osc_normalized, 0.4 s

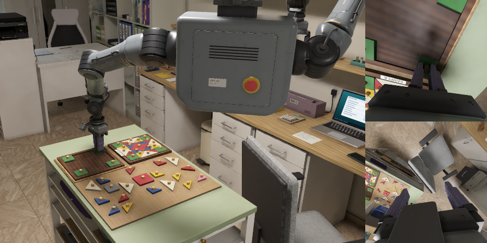R 496 -219 531, 0 0 -100, 0 -100 0, 94. L 406 616 39, 0 0 -100, 59 81 0, 18. Base. Camera -1138 -34 866, 91 15 -39, 17 -99 2

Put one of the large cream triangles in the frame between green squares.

[0.000, 0.000, 0.000, 0.000, 0.000, 0.000, -1.00, -0.009, -0.218, 0.175, 0.005, -0.003, 0.013, 0.35, 0.000, 0.000, 0.000]
